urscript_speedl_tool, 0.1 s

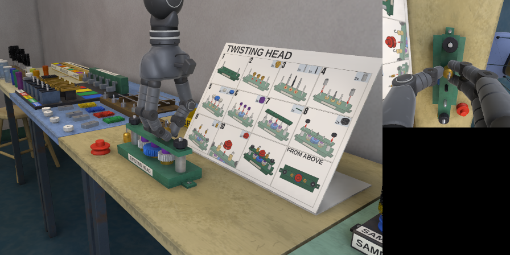R -50 236 705, 1 100 -1, -80 0 -60, 5, tips 0 -15 176, 15 12 177, -15 13 177. Base. Camera 334, 0 31 95, 100 0 0

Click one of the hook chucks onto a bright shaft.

speedl(in_tool([0.000, 0.002, 0.025, 0.00, 0.00, 0.00]), a=5)
rq_move(255)
set_thumb([0.000, 0.000, 0.000])
set_index([0.000, 0.000, 0.000])
set_middle([0.000, 0.000, 0.000])
set_base([0.000, 0.000, 0.00])
